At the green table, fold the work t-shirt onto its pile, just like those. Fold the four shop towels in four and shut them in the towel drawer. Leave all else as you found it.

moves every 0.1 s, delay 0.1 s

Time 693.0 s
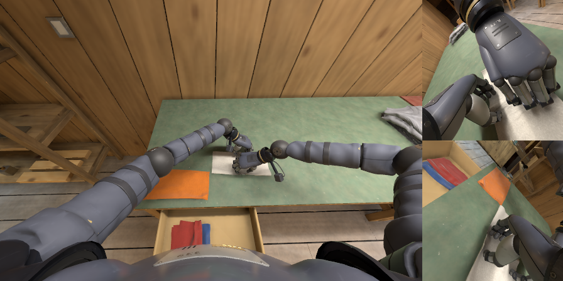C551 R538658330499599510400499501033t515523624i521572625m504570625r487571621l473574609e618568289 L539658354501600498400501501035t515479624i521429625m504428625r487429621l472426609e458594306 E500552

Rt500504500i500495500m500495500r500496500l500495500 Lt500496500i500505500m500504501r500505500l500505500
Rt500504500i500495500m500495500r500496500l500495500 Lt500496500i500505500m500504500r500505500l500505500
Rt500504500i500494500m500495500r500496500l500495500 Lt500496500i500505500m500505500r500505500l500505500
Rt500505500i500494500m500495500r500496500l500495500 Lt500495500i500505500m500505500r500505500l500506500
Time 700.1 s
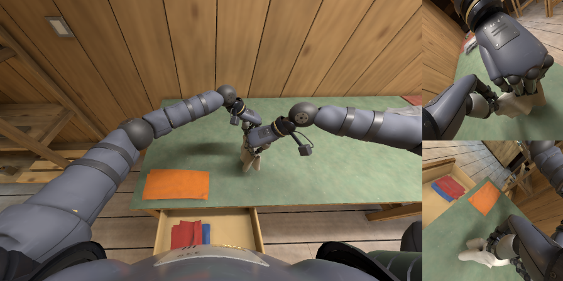C552 R542617330507599510400507497000t513536625i519552626m501550627r487549622l473549610e624549283 L541617354507600499400507497000t514462625i522447626m504448626r487453622l472451610e445574317 E500552

B483500500
B468500500
R500497495501500500500 B455500501
B446500501
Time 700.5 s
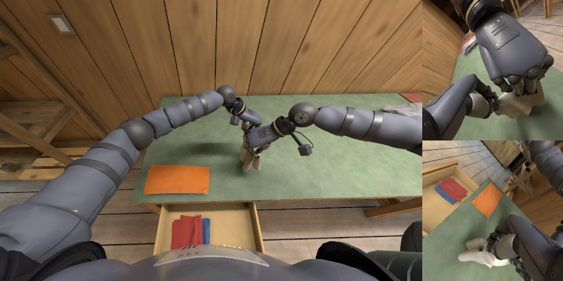C552 R542617329507599510400507497000t513536625i519552626m501550627r487549622l473549610e624549281 L541617353507600498400507497000t514462625i522447626m504448626r487453622l472451610e445574315 E500552

B440500501
B438500501
B441500501
B448500501
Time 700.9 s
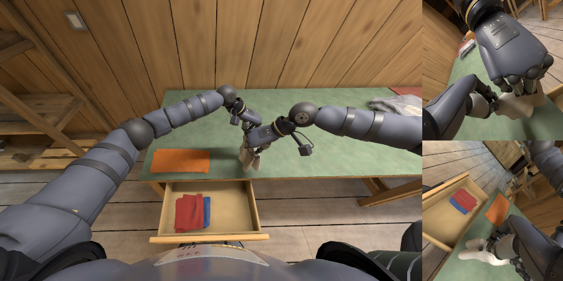C551 R542616330507599511400507497000t513536625i519552626m501550627r487549622l473549610e625549286 L541616354507600499400507497000t514462625i522447626m504448626r487453622l472451610e445574321 E500552

B457500501
B469500501
R499501502 B484500500
hold
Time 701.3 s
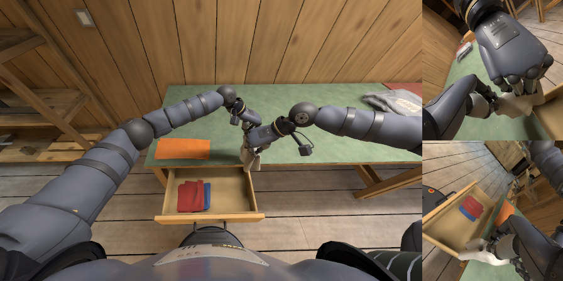C551 R542616330507599511400507497000t513536625i519552626m501550627r487549622l473549610e624549284 L541616354507600499400507497000t514462625i522447626m504448626r487453622l472451610e445574319 E500552

hold
hold
hold
hold
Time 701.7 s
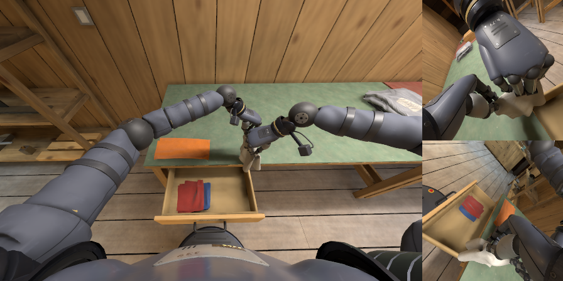C552 R541617329507599510400507497000t513536625i519552626m501550627r487549622l473549610e624549282 L541617354507600498400507497000t514462625i522447626m504448626r487453622l472451610e445574316 E500552

hold
hold
hold
hold
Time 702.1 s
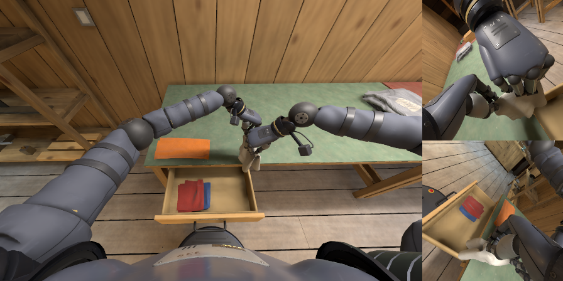C552 R541617329507599511400507497000t513536625i519552626m501550627r487549622l473549610e624549283 L541617354507600499400507497000t514462625i522447626m504448626r487453622l472451610e445574317 E500552

hold
hold
hold
hold
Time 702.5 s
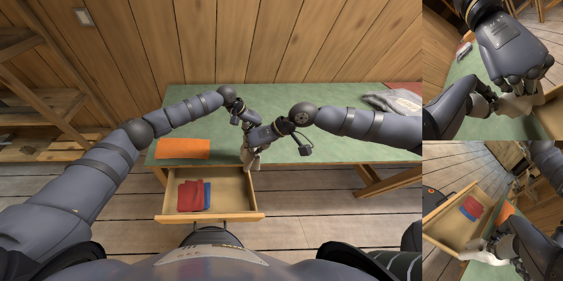C551 R541617330507599511400507497000t513536625i519552626m501550627r487549622l473549610e624549283 L541617354507600499400507497000t514462625i522447626m504448626r487453622l472451610e445574317 E500552

hold
hold
hold
hold
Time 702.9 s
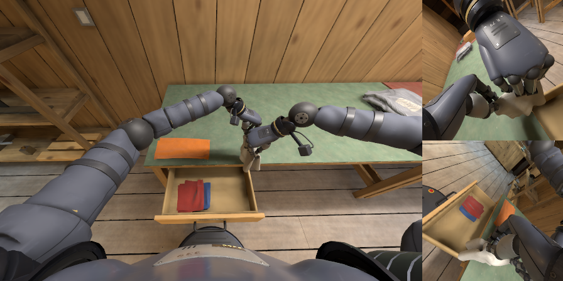C552 R541617330507599511400507497000t513536625i519552626m501550627r487549622l473549610e624549283 L541617354507600499400507497000t514462625i522447626m504448626r487453622l472451610e445574317 E500552

hold
hold
hold
hold
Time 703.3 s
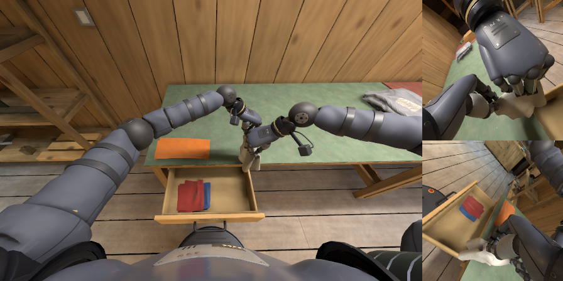C552 R541617330507599511400507497000t513536625i519552626m501550627r487549622l473549610e624549283 L541617354507600499400507497000t514462625i522447626m504448626r487453622l472451610e445574317 E500552

hold
hold
hold
hold
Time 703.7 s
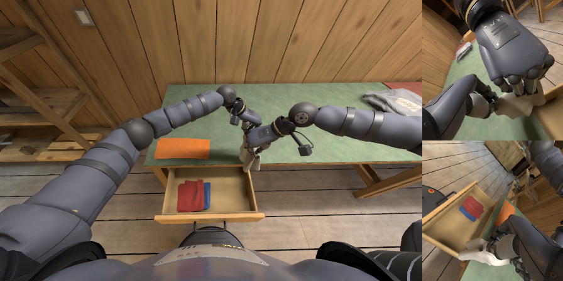C552 R541617330507599511400507497000t513536625i519552626m501550627r487549622l473549610e624549283 L541617354507600499400507497000t514462625i522447626m504448626r487453622l472451610e445574317 E500552

hold
hold
hold
hold
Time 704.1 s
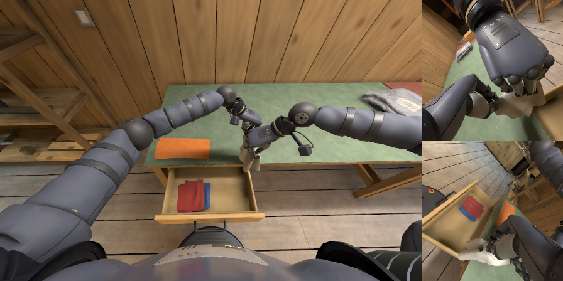C552 R541617330507599511400507497000t513536625i519552626m501550627r487549622l473549610e624549283 L541617354507600499400507497000t514462625i522447626m504448626r487453622l472451610e445574317 E500552

hold
R500500499 L500500499
R503500493500500499500 L503500493500500499500
R506500486500500498500 L506500486500500498500
R510501478500500496500 L510501478500500496500
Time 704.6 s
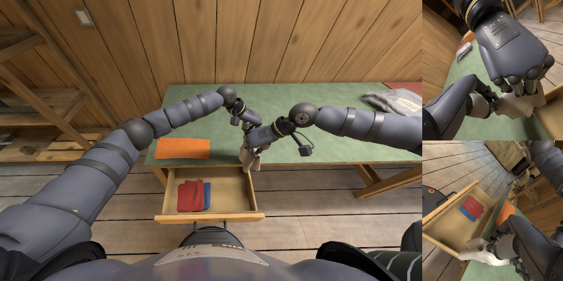C552 R542617328507599511400508497000t513536625i519552626m501550627r487549622l473549610e626549281 L542617352508600499400508497000t514462625i522447626m504448626r487453622l472451610e444575317 E500552

R513502473500501495500 L514502473500500495500
R515503471500501494500 L515504471500501494500
R516505471500500493500 L516504472500501493500
R516507473500500493500 L516507473500500493500
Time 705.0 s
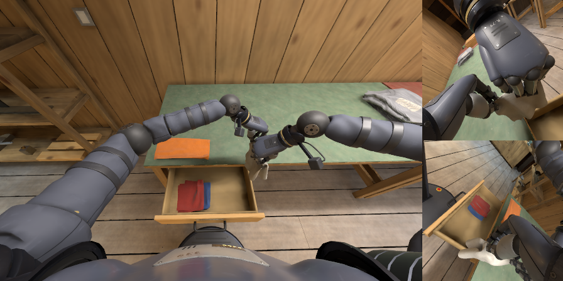C551 R548618317515598511401515498000t513536625i519552626m501550627r487549622l473549610e630549272 L548618341515599499401515498000t514462625i522447626m504448626r487453622l472451610e443581315 E500552

R517509474500500492500 L517509474500500493500
R517513475500500492500 L517512476500500492500
R517516478500500493500 L517516479500500492500e502517491
R515521482500500493500 L515521482500500493500
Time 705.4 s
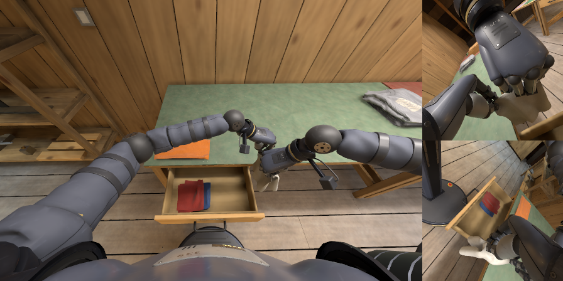C552 R555621307524596511403525498000t513536625i519552626m501550627r487549622l473549610e633550266 L555621331524597499403524498000t514462625i522447627m504448626r487453622l472451610e443586312 E500552

R512525485500500493500 L512525485500500493500
R507529490500500493500 L507529491500500493500
R502530495500500494500e494506516 L502531496500500494500
R499529498500500496500e493506518 L499530499500500496500
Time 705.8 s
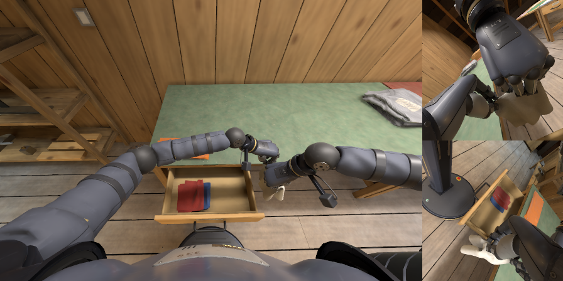C551 R560632301534593512406534498000t513536625i519552626m501550627r487548622l473549610e633552264 L560632325534594499406534498000t514462625i522447627m504448626r487453622l472451610e444595308 E500552

R499526500500500497500 L499526500500500497500
R500520500 L499519500
R500513499500500499500 L500513500
R500506499 L500507499500500499500
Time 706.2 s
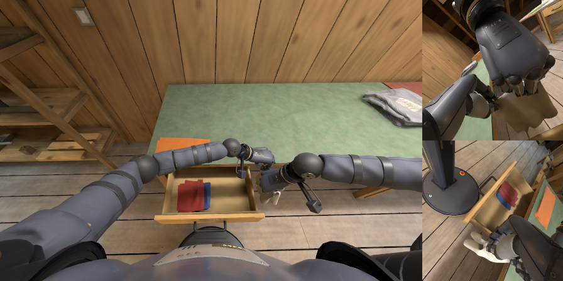C552 R561642300538592511408539498000t513536625i519552626m501550627r487548622l473549610e631555271 L560642325539592499408538498000t514462625i522447627m504448626r487453622l472451610e444601303 E500552

hold
hold
hold
hold
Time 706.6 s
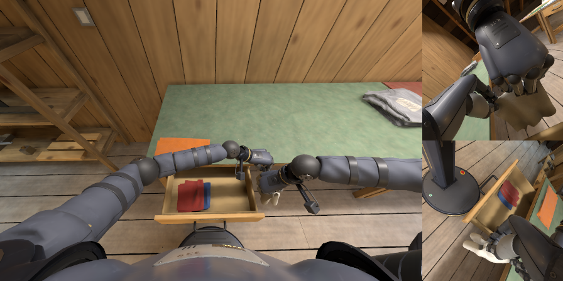C552 R561644300539591511408539498000t513536625i519552626m501550627r487548622l473549610e630555272 L560644325539592499408539498000t514462625i522447627m504448626r487453622l472451610e444602302 E500552

hold
hold
hold
hold
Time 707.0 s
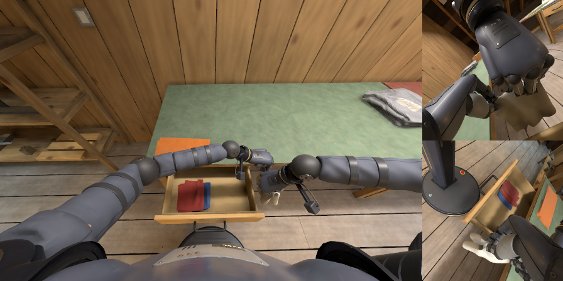C552 R561644300539592511408539498000t513536625i519552626m501550627r487548622l473549610e630555272 L560644325539592499408539498000t514462625i522447627m504448626r487453622l472451610e444602302 E500552

hold
hold
hold
hold
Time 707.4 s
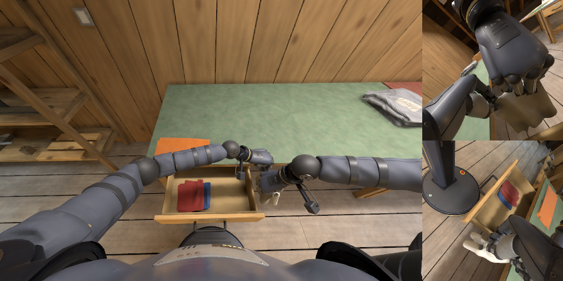C552 R561644300539592511408539498000t513536625i519552626m501550627r487548622l473549610e630555272 L560644325539592499408539498000t514462625i522447627m504448626r487453622l472451610e444602302 E500552

hold
hold
hold
hold
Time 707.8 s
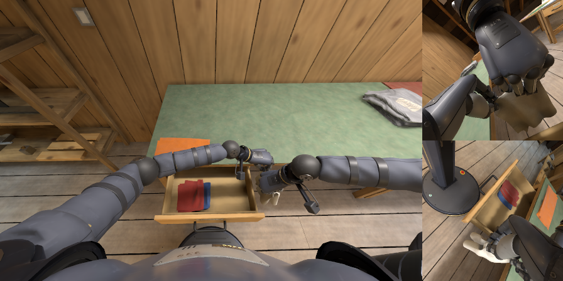C552 R561644300539592511408539498000t513536625i519552626m501550627r487548622l473549610e630555272 L560644325539592499408539498000t514462625i522447627m504448626r487453622l472451610e444602302 E500552

hold
hold
hold
hold
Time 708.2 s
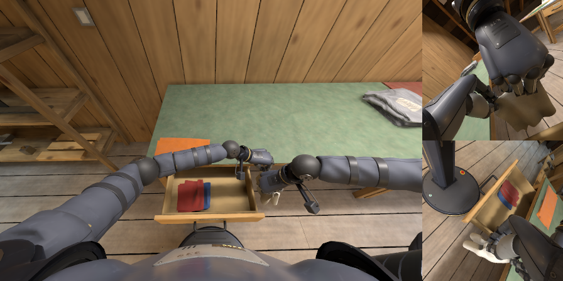C552 R561644300539592511408539498000t513536625i519552626m501550627r487548622l473549610e630555272 L560644325539592499408539498000t514462625i522447627m504448626r487453622l472451610e444602302 E500552

hold
hold
hold
hold
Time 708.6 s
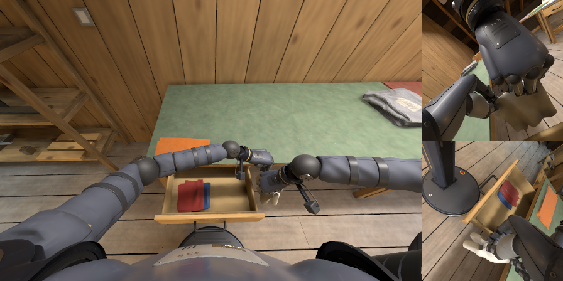C552 R561644300539592511408539498000t513536625i519552626m501550627r487548622l473549610e630555272 L560644325539592499408539498000t514462625i522447627m504448626r487453622l472451610e444602302 E500552

hold
hold
hold
R498505500 L498505500
R496511499500500499500 L497511500500500499500
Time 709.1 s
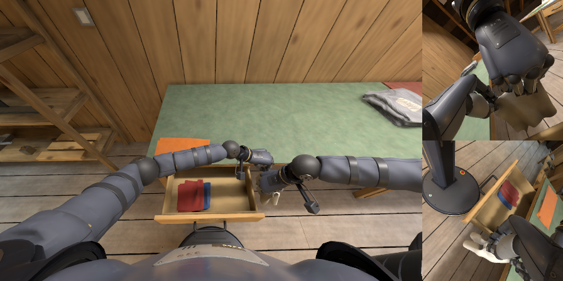C552 R561644300539592511408539498000t513536625i519552626m501550627r487548622l473549610e630555272 L560644325539592499408539498000t514462625i522447627m504448626r487453622l472451610e444602302 E500552

R494518499500500498500 L494517500500500498500
R491521499500500497500 L490520499500500497500
R487520499500500497500 L486521499500500497500
R484518499500500497500 L484520500500500497500
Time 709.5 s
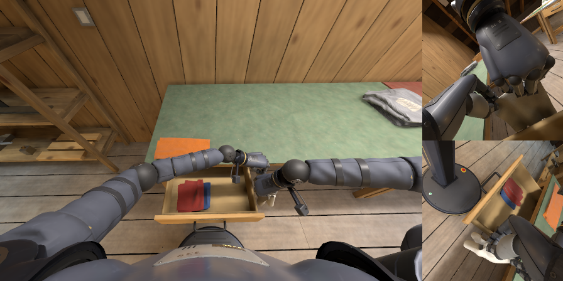C552 R558652300542590511409542498000t513536625i519552626m501550627r487548622l473549610e627559277 L557652324542591499409542498000t514462625i522447627m504448626r487453622l472451610e443605299 E500552

R481516499501500497500 L482516500500500497500
R480515500501500497500 L480515499500500497500e484509488
R479514499500500497500 L479513500501500497500
R479513499500500497500 L479513500500500497500
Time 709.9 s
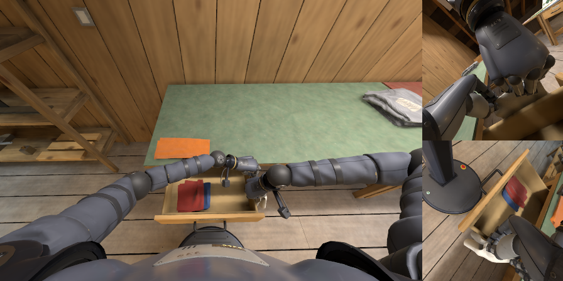C552 R550659300546588512411546498000t513536625i519552626m501550627r487548622l473549610e620566287 L549659324546589499411546498000t514462625i522447627m504448626r487453622l472451610e437611294 E500552

R479512499500500498500 L479513499500500497500
R479512500500500498500e476513519 L479513499500500497500
R479513499500500498500 L479513499
R479513499 L479513500500500499500
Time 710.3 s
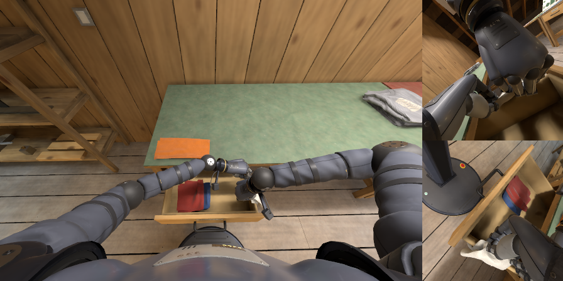C552 R541664300549586511413549498000t513536625i519552626m501550627r487548622l473549610e610573295 L541664324550587499413550498000t514462625i522446627m504448626r487453622l472451610e431615287 E500552

R480514499 L480514500
R481515499 L481515500
R481515499 L481516499
R481515500 L481516499
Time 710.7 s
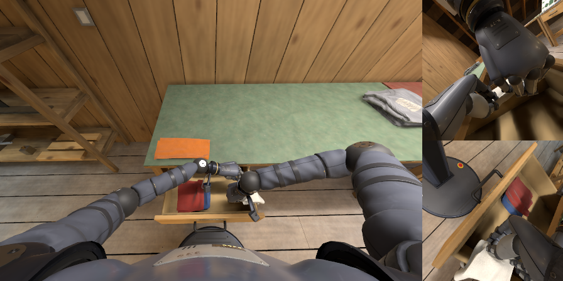C552 R533670300549586511413550498000t513536625i519552626m501550627r487548622l473549610e601579300 L532670324550587500413550498000t514462625i522446627m504448626r487453622l472451610e427618282 E500552

R481515499 L481515500
R481515499 L481515500
R482516499 L481516500e494502494
R482516500 L482516500
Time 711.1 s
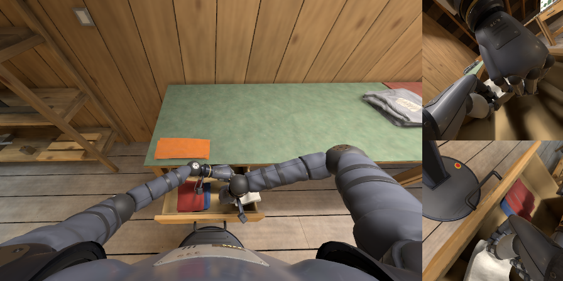C552 R525677299550586511413550498000t513536625i519552626m501550627r487548622l473549610e593586302 L524677324550587499413550498000t514462625i522446627m504448626r487453622l472451610e425620278 E500552

R481515500 L481515500
R480513499 L480514499
R479513499 L480513499
R480512499e478509503 L479512499
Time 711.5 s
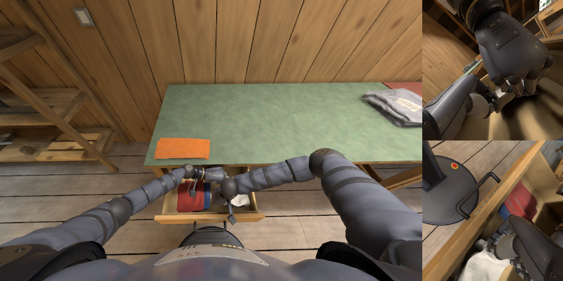C552 R515684299549586511413550498000t513536625i519552626m501550627r487548622l473549610e582593303 L515684323550587500413550498000t514462625i522446627m504448626r487453622l472451610e422621274 E500552

R481510499 L481510500
R483508500 L483508500
R487506500 L488506500
R491504499 L491504500
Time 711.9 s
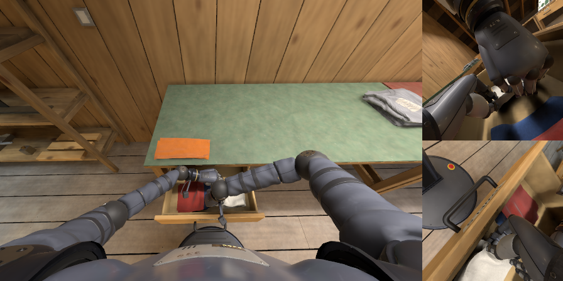C552 R509687299550586511413550498000t513536625i519552626m501550627r487548622l473549610e576595304 L508687323550587500413550498000t514462625i522446627m504448626r487453622l472451610e420621273 E500552

hold
L498501500
R500500500
hold
R500500500t506537482l500501500
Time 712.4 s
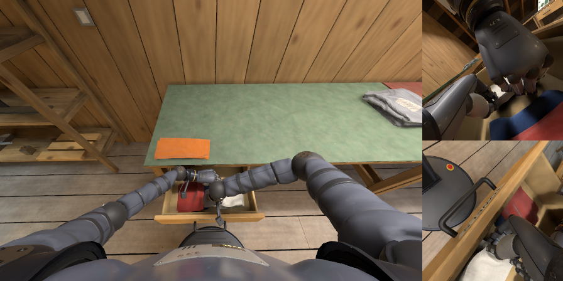C552 R507688299549586511413550498000t513536625i519552626m501550627r487548622l473549610e574596303 L507688323550587499413550498000t514462625i522446627m504448626r487453622l472451610e420621272 E500552

Rt505527488i500488494m503494495r500504500l499505500 Lt504475489i498515494m500505497r500495500l499495500
R500499500t503507496i501505500m502506498r500512500l497512501 L499499500t502495497i499499498m500494499r500490500l499489500
R499499500t502493499i501508499m501515500r500515500l499517501 L499498500t501509499i499489499m500489499r499479502l500483500
R498498500t502489500i502513499m501512499r501511500l500515500 L498498500t501512500i499486500m500488499r500485501
R498498500t501486501i501513499m501512499r501509500 Lt501515501i498487499m500490500r500490499
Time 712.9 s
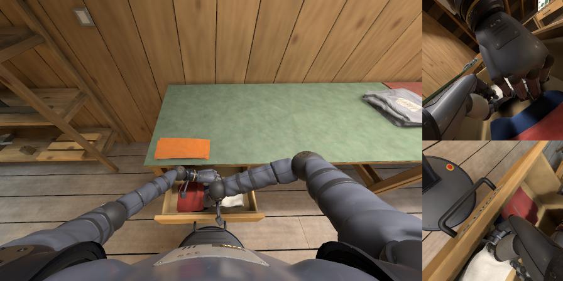C552 R507688299549586511413550498012t515533624i520559625m503562626r487562622l471565610e574596304 L506688323550587500413550498014t515467624i522438626m504438625r487435623l472436610e419621272 E500552

R498498500t500494500i501508500m501505499l501504499 L499499500t500507500i499495499m500495500l501495499
Rt500498500m500502500 L499499499t500502500m500499500
Lt500499500i500502500
Rt500501501i500499501 L500499500
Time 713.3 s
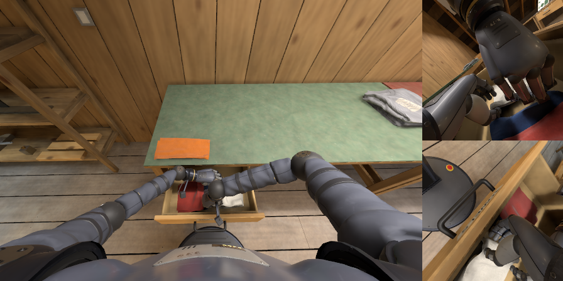C552 R506687299549586511413550498025t515527624i521567625m504567625r488567622l472569609e573596304 L506687323550587500413550498026t515474624i521433625m504433625r487433621l473431609e418621272 E500552

hold
hold
hold
R495493500 L496493499
R491485500500500501500 L491485499500500501500e482492502
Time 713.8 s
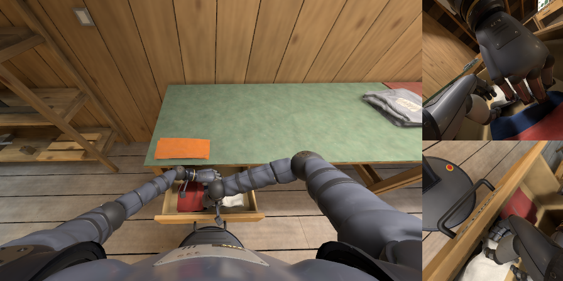C552 R506687299549586511413550498024t515528625i521566626m504567625r488567622l472569609e573596304 L506687323550587499413550498025t515473624i521434625m504434625r487433621l473431609e417621272 E500552

R488475500500500503500 L487477500500500503500
R488469499500500504500 L487470500500500505500
R490466500500500506500 L490466499500500506500
R491465500500500508500 L492464500499500507500
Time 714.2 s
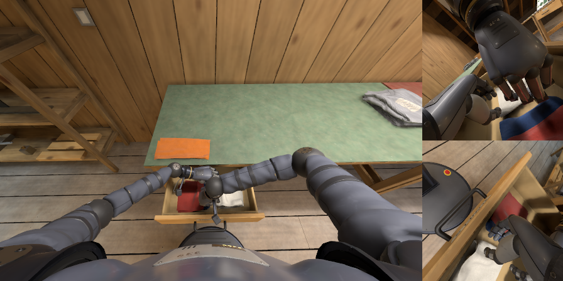C552 R502678299546588512412547498024t515528625i521566626m504567625r488567622l472569609e574593306 L501678323546589500411546498025t515473624i521434625m504434625r487433621l473431609e409616273 E500552

R492465500500500508500 L492464500499500507500
R491465500500500507500e507485507 L490465501500500507500
R489466501499500507500e505484507 L489466501500500507500e479474515
R488469501499500506500 L489468501499500507500
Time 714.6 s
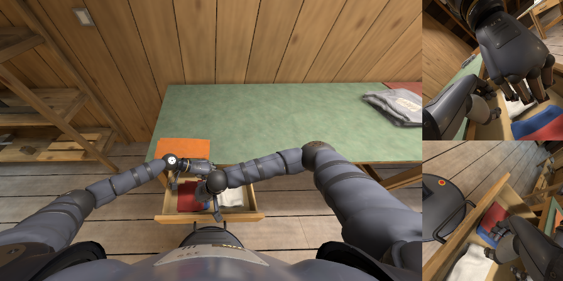C552 R497663299536593512407536498024t515528625i521566626m504567625r488567622l472569609e578587308 L497663323537593500407537498025t515473624i521434625m504434625r487433621l473431609e398607278 E500552

R493480500500500504500 L493480500499500505500
hold
L500500500
hold
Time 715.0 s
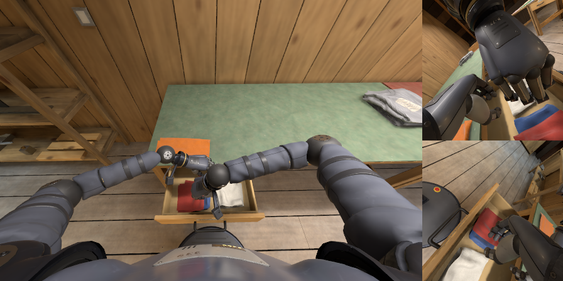C552 R494654299530595512405530498024t515528625i521566626m504567625r488567622l472569609e579584309 L494655323530595499405530498025t515473624i521434625m504434625r487433621l473431609e393599282 E500552

hold
hold
R492489504500500503500t500492500i500508500m500507500r500508500l500508500 L492488504500500503500t500509500i500491500m500491500r500491500l500491500
R484478510500500506500t500490500i500510500m500510500r500510500l500510500 L485477510500500506500i500490500m500490500r500490500
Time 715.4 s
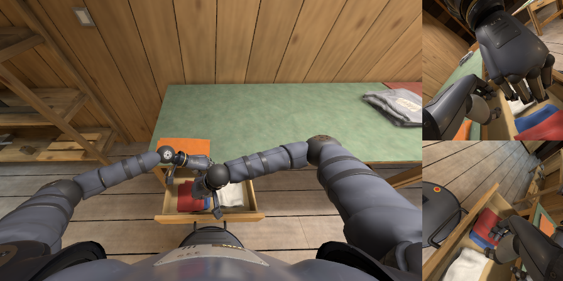C552 R493653300529595511404529498026t515526625i521568626m504568625r488568622l472570610e579583310 L492653324529596499404529498027t515474624i521432625m504432625r487431621l473429609e392598282 E500552

R480475516500500507500 L480475516500500507500t500508500l500492500
R479480521499500507500 L480480520500500506500
R480484524499500506500m500501500 L480484524500500506500
R480487526500500506500 L480488527499500506500
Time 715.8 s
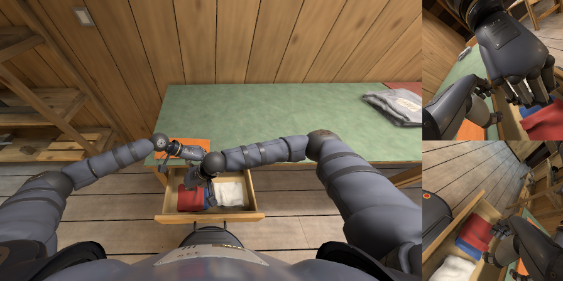C552 R485645307520597511402520498043t515518625i521576626m504577625r488577622l472578609e578580312 L485645331521598499402521498043t515482624i521424625m504424625r487423621l473422609e390593285 E500552

R480491528500500506500 L480491528499500506500
R480495529500500506500 L480494528500500505500
R480496529500500505500 L480496529500500505500
R481496529500500505500e487497504 L481497530500500505500
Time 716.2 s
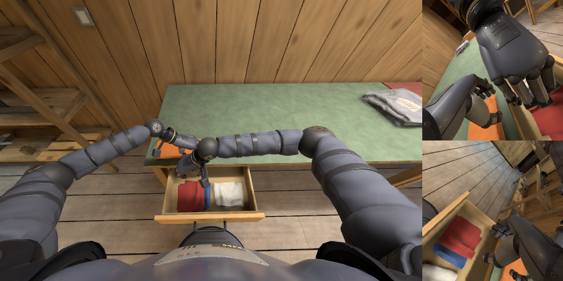C552 R476642319512599511401512498044t515518625i521576626m504577625r488577622l472579609e573579313 L476642343513599499401513498044t515482624i521424625m504424625r487423621l473421609e390588290 E500552

R482497531500500505500e486496504 L482497531500500505500
R483498532501500505500 L483498531500500505500
R484499531501500504500 L484498531500500504500
R485500531500500504500 L485499532501500504500
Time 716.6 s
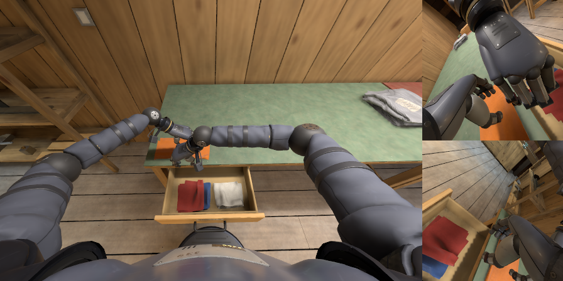C552 R468641332506599511400506498044t515518625i521576626m504577625r488577622l472579609e567578315 L468641356506600498400506498044t515482624i521424625m504424625r487423621l473421609e395586295 E500552

R486504532500500503500 L486504531501500503500
R488509530500500503500 L487509530500500503500e520495517
R490513526 L490514527
R493515522501501502500 L493514523500500502500
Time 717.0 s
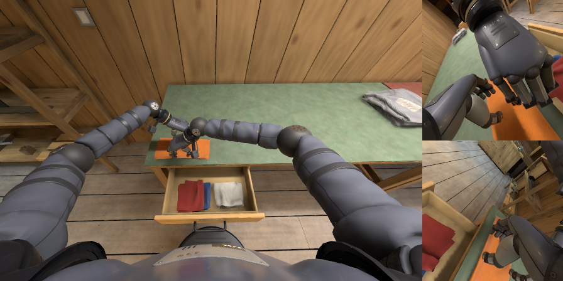C552 R462643345501599510400502498044t515518625i521576626m504577625r488577622l472579609e560580315 L462643369502600498400502498044t515482624i521424625m504424625r487423621l473421609e402584302 E500552

R495512516 L495512516
R497508510 L496508511501500501500
R498504505 L498504505
hold
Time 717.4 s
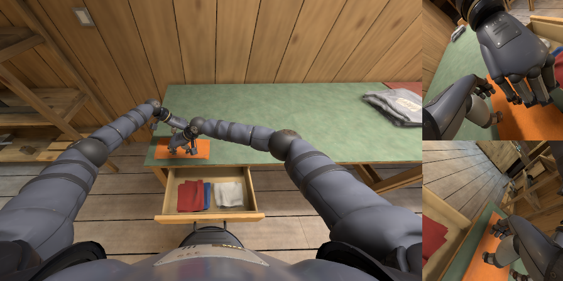C552 R460648351500599511400500498044t515518625i521576626m504577625r488577622l472579609e554583314 L460648375501600498400500498044t515482624i521424625m504424625r487423621l473421609e410584306 E500552

R500500500
hold
R500500500 L500501500
R499504501 L500504500
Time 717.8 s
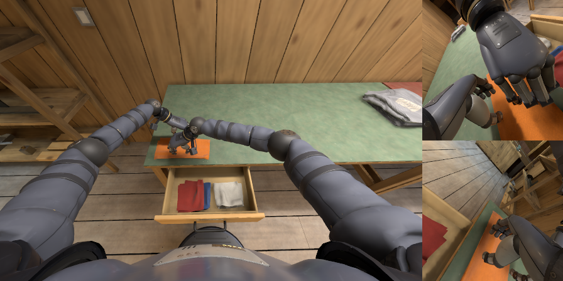C552 R460648351500599511400500498044t515518625i521576626m504577625r488577622l472579609e553583314 L460648376500600498400500498044t515482624i521424625m504424625r487423621l473421609e411584307 E500552

R498508501 L499508501
R498512501 L498513502
R499515501 L498516501
R499516501 L499516500
